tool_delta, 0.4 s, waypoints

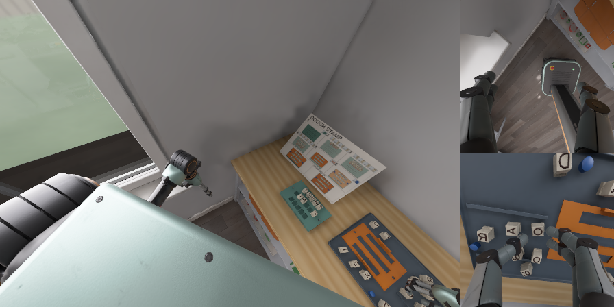R 705 780 -99, 0 100 0, -62 0 78, 29, tips 0 -23 145, 12 22 146, -12 23 146. L -162 690 290, 0 100 0, 92 0 -39, 126, tips 0 75 145, 12 -74 147, -12 -74 147. Base. Camera 844, 0 81 58, 100 0 0

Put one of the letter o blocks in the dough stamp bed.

R500501531500500499501t500501500i500500500m500500500 L500500500500500500500 B500500500
